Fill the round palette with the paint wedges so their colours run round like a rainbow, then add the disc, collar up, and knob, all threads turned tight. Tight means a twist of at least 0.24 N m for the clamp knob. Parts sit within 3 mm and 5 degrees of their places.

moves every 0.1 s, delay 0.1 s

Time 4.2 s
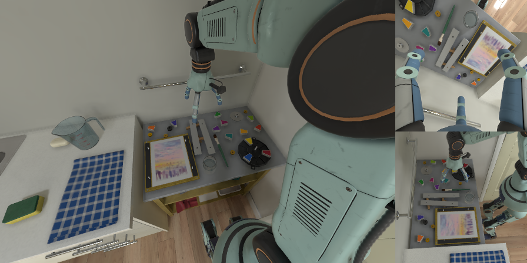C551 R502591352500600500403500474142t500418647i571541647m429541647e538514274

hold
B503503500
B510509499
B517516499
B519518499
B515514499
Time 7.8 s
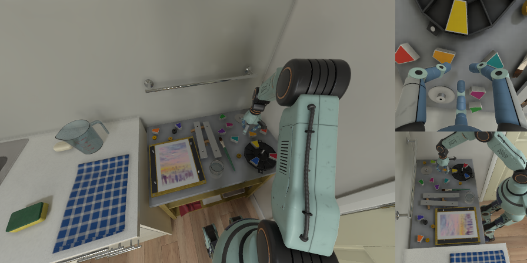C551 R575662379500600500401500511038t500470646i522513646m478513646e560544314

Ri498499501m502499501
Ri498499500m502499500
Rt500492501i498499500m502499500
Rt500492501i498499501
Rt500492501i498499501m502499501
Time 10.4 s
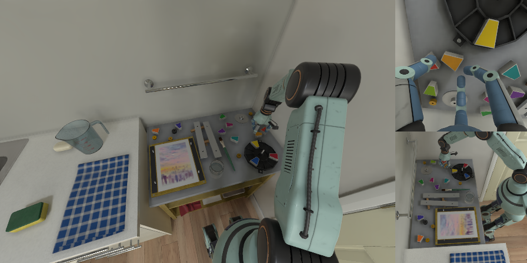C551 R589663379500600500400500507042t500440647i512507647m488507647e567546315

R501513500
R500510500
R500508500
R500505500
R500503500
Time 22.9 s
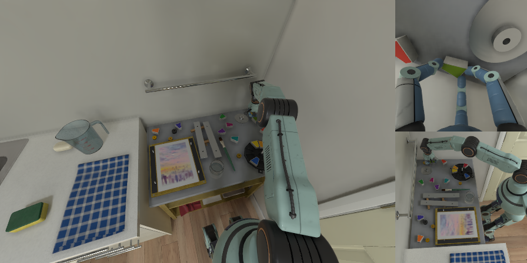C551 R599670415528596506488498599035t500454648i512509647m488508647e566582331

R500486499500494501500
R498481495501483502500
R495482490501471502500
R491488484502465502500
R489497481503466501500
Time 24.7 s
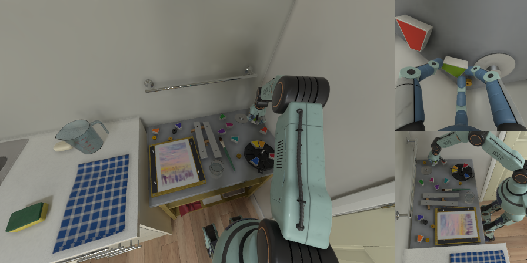C551 R594666407515596525429493570034t500454648i512509647m488508647e566558322

R499507500
R499505500500500499500
R500504500
R500503500
hold
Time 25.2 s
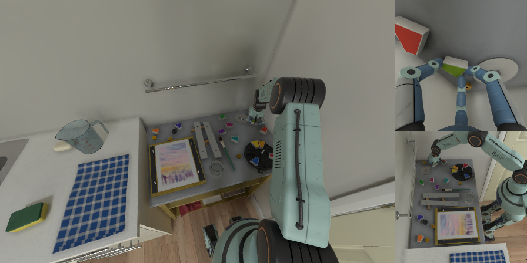C551 R594670407517595525429494570034t500454648i512509647m488508647e565559323

hold
Rt500492500m501498500
Ri498495499m501497500
Rt500492500m501496500
Rt500492500m501498500
Rt500492499m500501500
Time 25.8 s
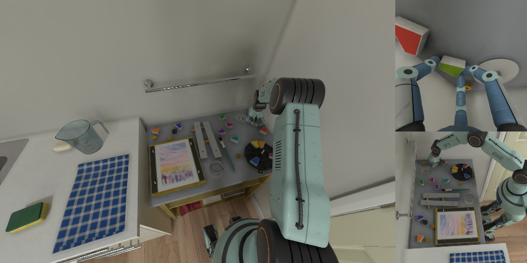C551 R594670407517595525429494570036t500447648i511506646m488506647e565559323

Rt500492499i500499499
hold
Rt500499500
Rt500502500
hold
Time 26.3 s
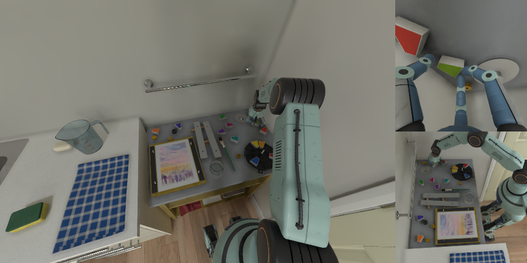C551 R594670407517595525429494570042t500437647i510504645m489506647e565559323

hold
R501500501497500502500
R501500502493499505500
R502501503488499508500
R502501503485499510500
R501501503486498509500
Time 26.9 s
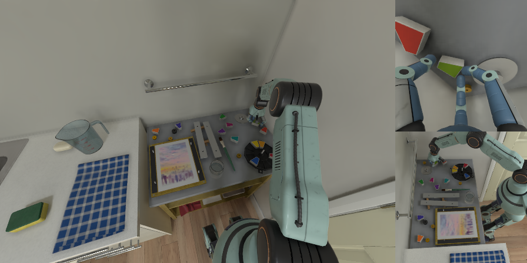C551 R594670408511598515429497570040t500439647i510504645m489506647e568565325

R501500502491498507500
R501500500495499504500
R500500500
hold
hold
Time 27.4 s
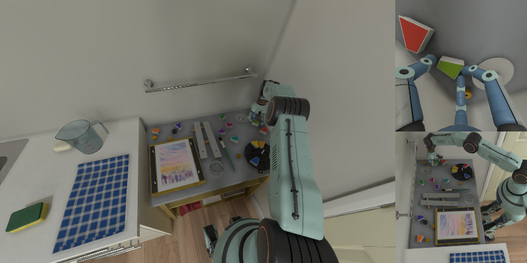C551 R594670408500600500428500569040t500439647i510504645m489506647e572579329

Rt500509500
hold
Rt500509500
Rt500509500
Rt500509499
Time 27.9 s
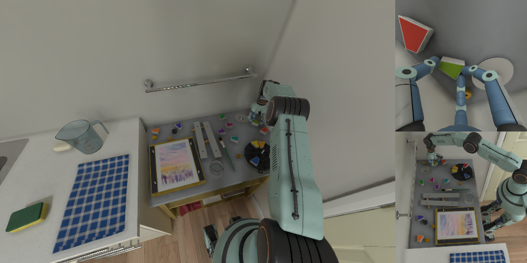C551 R594670408500600500428500569035t500447647i510505645m489506647e572579329

Rt500510499
Rt500510499
Rt500510499m499499499
Rm498498500
Rm497497499
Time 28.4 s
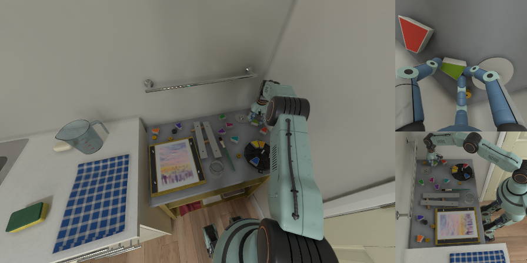C551 R594670408500600500428500569034t500452647i510507646m488509647e572579329

hold
hold
R500491500
R499481497
R495472486500501500500
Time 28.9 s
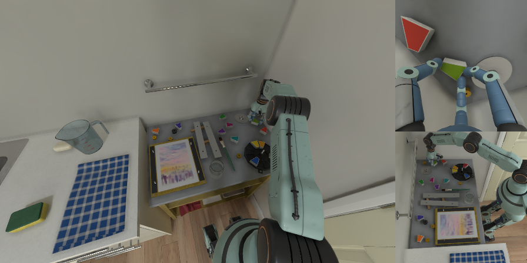C551 R594668408500600500428500569035t500452646i510508646m487509646e572578329

R490470473
R484478457501501501500
R479490445501502501500
R477497440500502501500
R476500439500502502500
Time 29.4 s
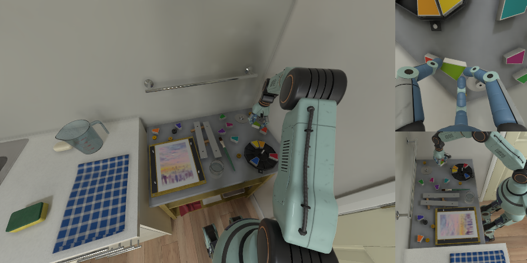C551 R588657391499600502429498571035t500452646i510508646m487509646e567550318

R477502440
R478503443499501501500
R483508456499501501500
R489512472499501501500
R495511487
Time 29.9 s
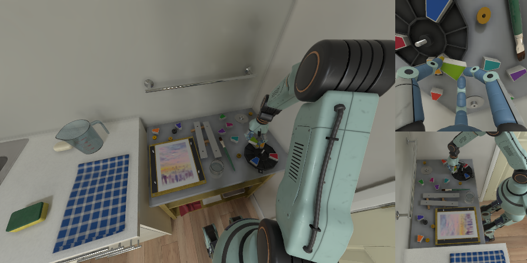C551 R576659360497600503431496573035t500452646i510508646m487509646e561532303

R499507497
R500504500
R500502500
R500501500
hold
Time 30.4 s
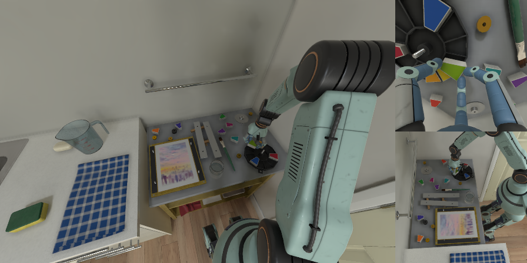C551 R575662358497600503431496573035t500452646i510508646m487509646e560532303

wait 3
R500504499499499501500
R499507499497499501500
R499508499497499500500
R500507500498499500500
R500506499
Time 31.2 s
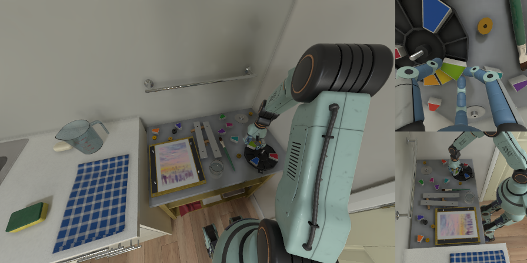C551 R575665357496600499431498572035t500452646i510508646m487509646e561534305

R500505500
R500505500
R500504500
R500503500
R500502500
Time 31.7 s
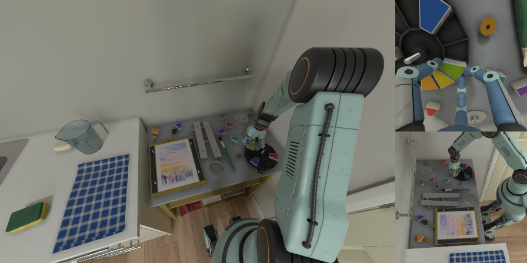C551 R575668357496600499430498572035t500452646i510508646m487509646e561536307

hold
hold
Rt500492500i502501500m498501500
hold
hold
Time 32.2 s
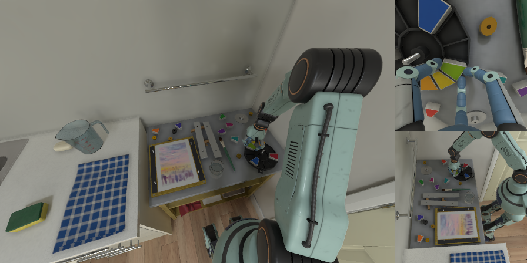C551 R575668357496600499430498572037t500449647i510508646m486509646e561536307

Rt500493500i503501500m498501500
Rt500497500m498501500
Ri502501500m498501500
Rt500501500i502501500m497502500
Ri503501500m497501500
Ri503500500m497501500
Ri504500500m497501500
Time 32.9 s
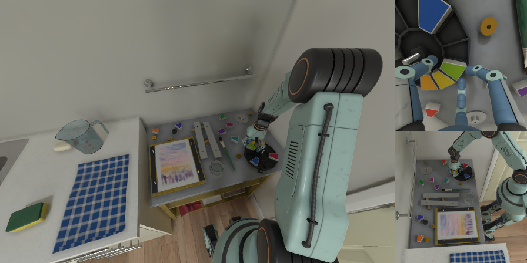C551 R575668357496600499430498572047t500442647i513510646m483511646e561536307

Rt500499500i504501500
Ri504501501m498501500
R500499500i504502501
R500492500500499500500
R498484502500497500500
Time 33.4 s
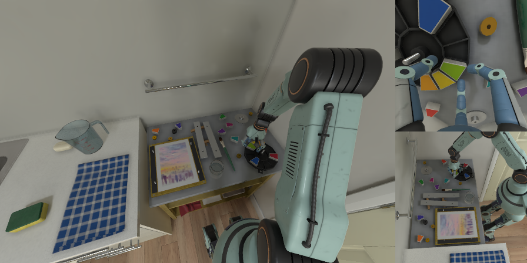C551 R575668357496600499430498572054t500442647i519511646m479512646e561536307

R490480514501490500500
R480480528501483499500
R472488539501478499500
R467495547501474499500
R466499549501474499500
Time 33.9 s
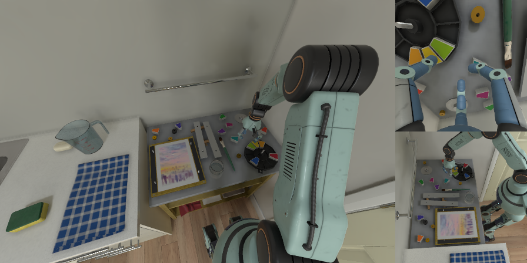C551 R567659368497600499415498553055t500442647i521512647m479513646e557536308

R466500549501474499500
R467501546501475499500
R470503542502477499500
R479507530501484500500
R487510519501490500500
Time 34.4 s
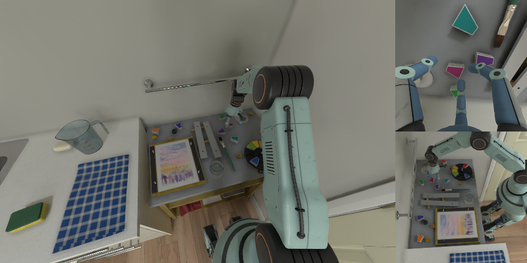C551 R549659393500600499400500509055t500442647i521512647m479513646e548551320

R495508508
R498503502
R500500500
hold
Rt500498500i498499500m502498500
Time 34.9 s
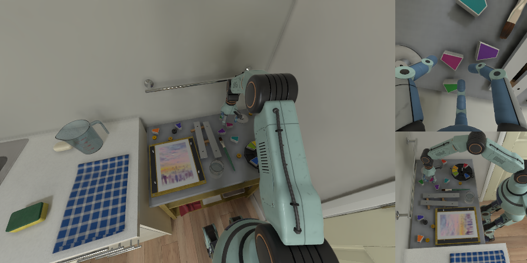C551 R546662398500600500400500500055t500442647i521512647m479513646e547556323

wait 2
Ri498499500m502499500
Ri498499500m502499500
Ri498499500m502499500
Ri498499500m502499500
Ri498499500m502499500
Ri498499500m502499500
Ri498499500m502499500
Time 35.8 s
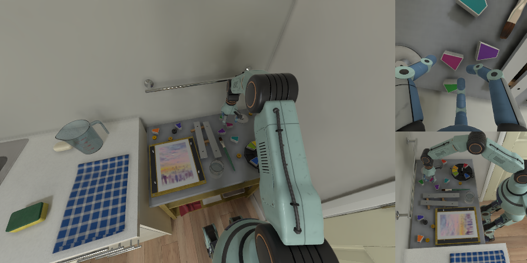C551 R546662398500600500400500500050t500440647i516510647m483510646e547556323

Ri498499500m502499500
Ri498499500m502499500
Ri498499500m502499500
R500501500i498499500m502499500
R500506500500499500500i498498500m502499500
R501511499m502499500
R501513499500499500500
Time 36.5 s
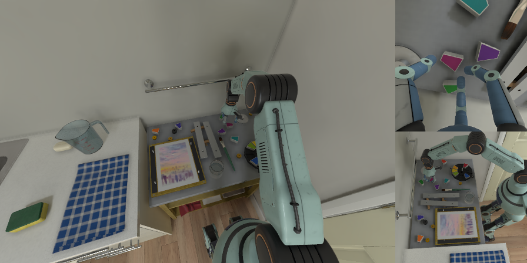C551 R546664398500600500400500499044t500440647i513507647m487507646e547557323

R501513500i499500500
R500511500
R500508500
R500505500
hold
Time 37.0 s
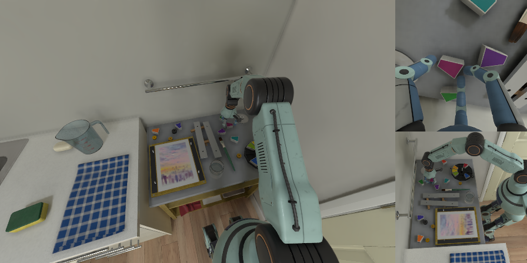C551 R546670398500600500400500498042t500440647i512507647m488507646e547560325

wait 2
Rt500509500
hold
Rt500509500
Rt500509500
Rt500509499
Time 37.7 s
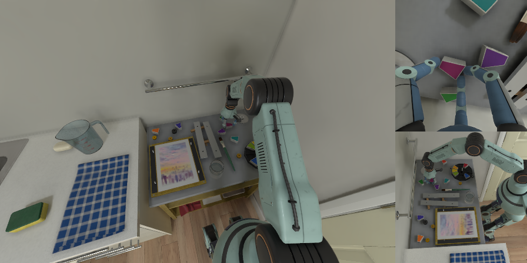C551 R546670398500600500400500498037t500448647i512507647m488507646e547560325

Rt500509499i500499500
Rt500509499i500498500m501498500
Rt500509499i500496499m501496500
Rt500509499i499495499m500495500
Ri498494498m501494499
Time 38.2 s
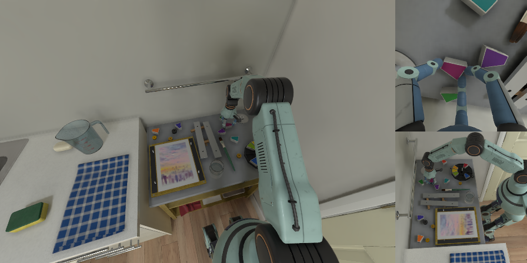C551 R546670398500600500400500498035t500453646i512509647m488509647e547560325

R500501500
hold
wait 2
R500490500500501500500
R501480498500505500500
R505472492500520500500
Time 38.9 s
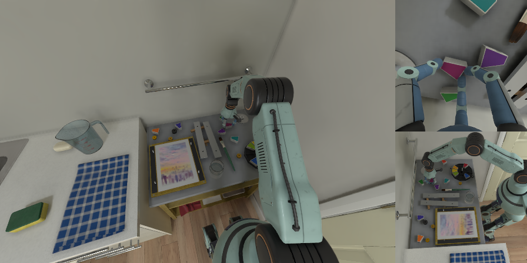C551 R546669398500600500400500499035t500453646i512508647m488508647e547559324

R511472484499536500500
R517480474499545500500
R522491466500549500500
R524497462500552500500
R524499462499551500500
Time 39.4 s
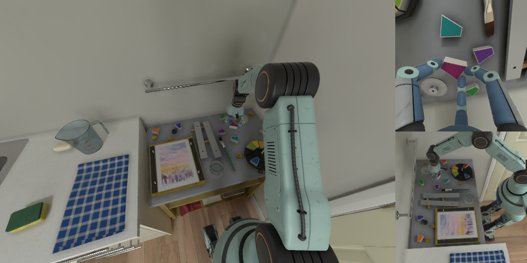C551 R553658387500600500420500560035t500453646i512508647m488508647e550545316

R524500462499552500500
R524500463499551500500
R524500462499551500500
R524500462499552499500
R524500462500551499500
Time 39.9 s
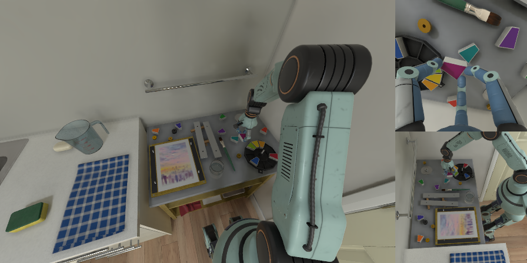C551 R566657367500600500504500600035t500453646i512508647m488508647e555534305

R524500461500552500500
R524499462500551500500
R525499462499552499500
R524500462499552499500
R524501463500551499500
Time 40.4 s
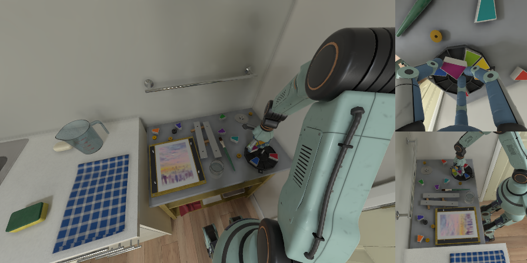C551 R579657346501600499585500553035t500453646i512508647m488508647e560526296

R526500464500551499500
R529500466500551500500
R532501477500549500500
R534502489499546499500
R529507499499536499500
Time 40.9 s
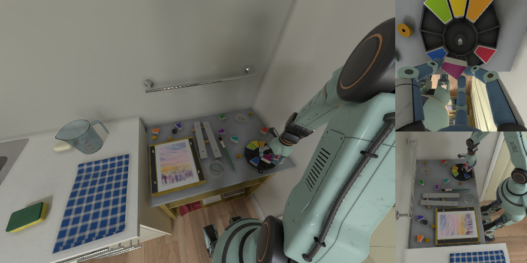C551 R595657328500600499592500461035t500453646i512508647m488508647e567522289

R520511504500524499500
R509510504500511499500
R502507502
R500503500
R500502500
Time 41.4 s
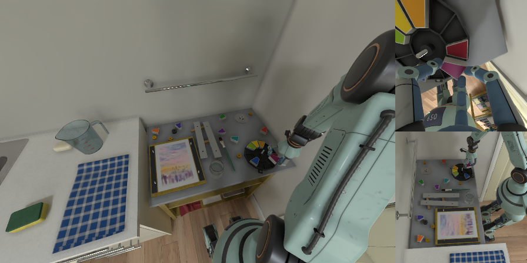C551 R604662328501600498570498429035t500453646i512508647m488508647e573526292

R500501500500500500500
hold
hold
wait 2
R500504500499500500500
R500507499498499500500
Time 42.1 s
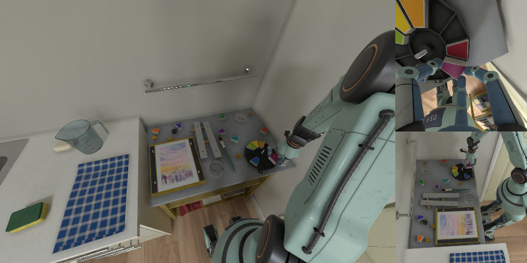C551 R604662328501600498570498429035t500453646i512508647m488508647e573526293

R501508499497499500500
R501506500
R500506500
R500506500
R500505500
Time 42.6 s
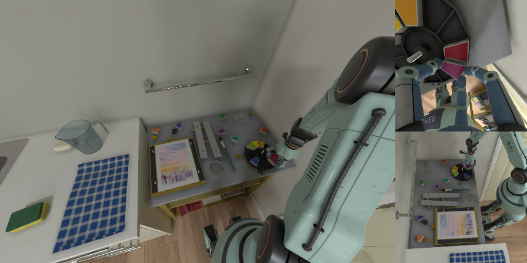C551 R604666328501600495571496429035t500453646i512508647m488508647e575529296

R500503500
R500503500
hold
R500501500
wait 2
Rt500492500i502501500m498501500
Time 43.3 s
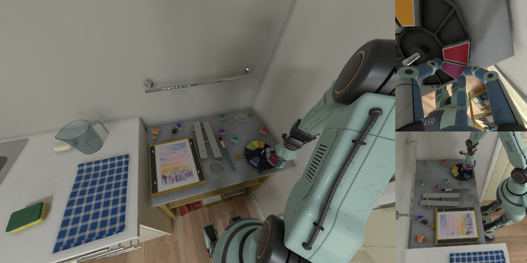C551 R604668328501600495571496429035t500453646i512508647m488508647e575530297

hold
Rt500492500
Rt500492500i502501500m498501500
Rt500495500i502501500m498501500
Rt500497500i502501500m498501500
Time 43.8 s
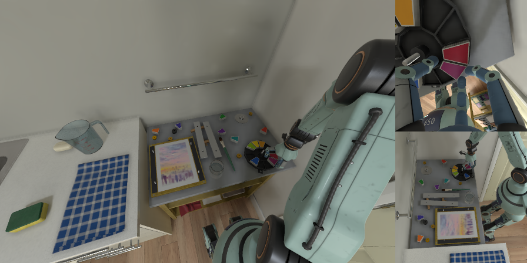C551 R604668328501600495571496429045t500442647i513510647m486510647e575530297

Rt500500499i502501500m498501500
Rt500501500i503501500m497501500
hold
Ri503500500m497500500
Ri503500499m497501499
hold
R499499500i503501500m498501499
R498492499500499500500i503502501m498501500
R494483498500497500500m498501500
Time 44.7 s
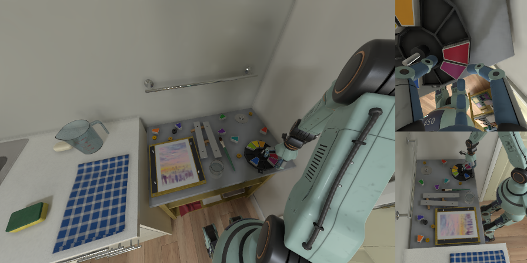C551 R604668328501600495571496429053t500442647i519511646m481511646e575530297

R480477497500491501500
R466475500500484501500
R458481514501480501500
R455488530501478501500
R457495541500478501500
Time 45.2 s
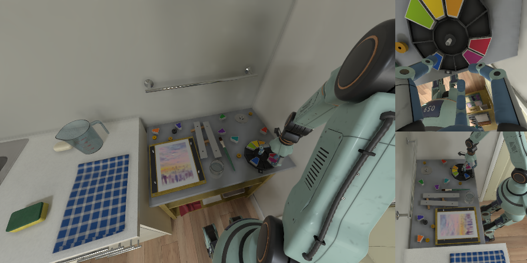C551 R591657330501600496584497446056t500442647i521512647m479512646e565523290

R461499546500478502500
R463500548501478502500
R463500548501477501500
R463500547501477501500
R463501547502478502500
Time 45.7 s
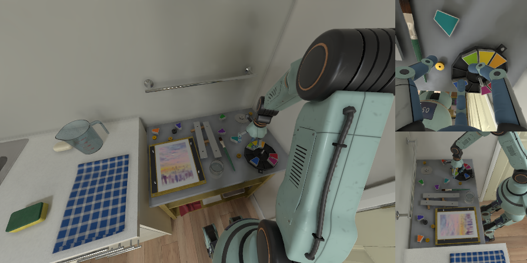C551 R569656354501600497599498486056t500442647i521512647m479512646e556528299

R463501547502478501500
R463501546501478501500
R464503545501478501500
R467508542502479501500
R478515529502485501500
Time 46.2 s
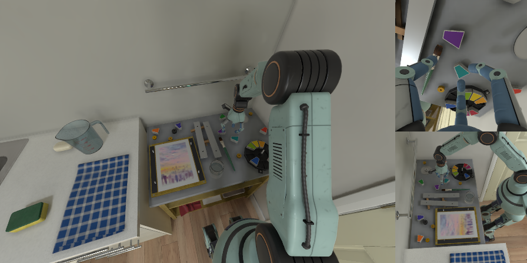C551 R549656379501600498596500527056t500442647i521512647m479512646e548540311

R490519514501491501500
R497513504
R500505500501499500500
hold
hold
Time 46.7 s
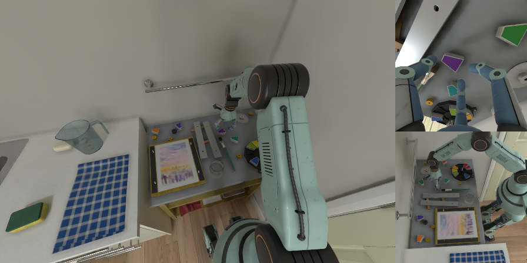C551 R543663387500600500591500543056t500442647i521512647m479512646e545548317

Rt500498500i498499500m502499500
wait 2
Ri498499500m502499500
Ri498499500m502499500
Ri498499500m502499500
Ri498499500m502499500
Ri498499500m502499500
Ri498499500m502498500
Ri498499500m502498500
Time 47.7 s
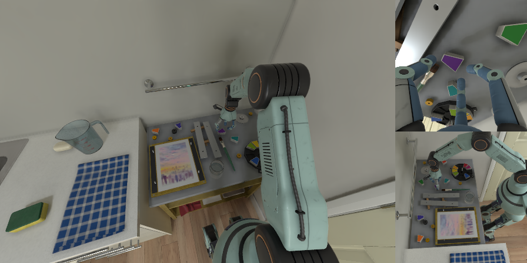C551 R543663387500600500591500542050t500440647i517510647m483510646e545547317

Ri498499500m502499500
Ri498499500m502499500
Ri498498500m502499500
R500505500i497498500m502499500
R500510500m502499500
R500513501m502499500
R500513501m502499500
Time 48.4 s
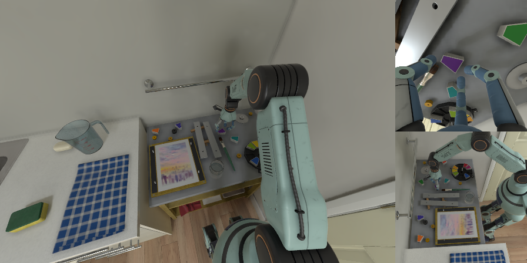C551 R543665386500600500591500542044t500440647i513507647m486508646e545549318

R500511500
R500508499i499500500
R500505500
R500503500
R500501500
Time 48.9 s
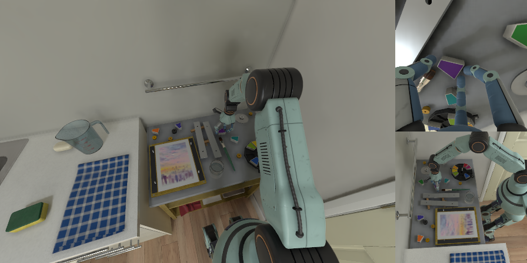C551 R543670387500600500591500542042t500440647i512507647m488507646e545552320

hold
hold
Rt500509500
hold
Rt500509500
Rt500508500
